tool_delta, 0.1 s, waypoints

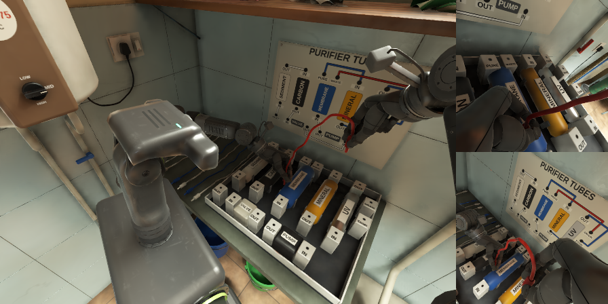R 271 269 361, -24 97 8, 32 0 95, 5, tips 14 34 124, 23 53 126, 6 56 125, -10 43 56, -22 41 51. L 213 547 495, 27 47 -84, -85 -30 -44, 0, tips 15 -43 124, 17 -52 126, 6 -45 63, -10 -43 56, -22 -41 51. Base. Camera 1569, 0 65 76, 100 0 0

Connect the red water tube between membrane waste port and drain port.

R500500500500500501495t501517494i498489496m500492496r500500500l500500500 L500500500500500500501t501489496i502512496m500501501r499500500l500500500 B500501500
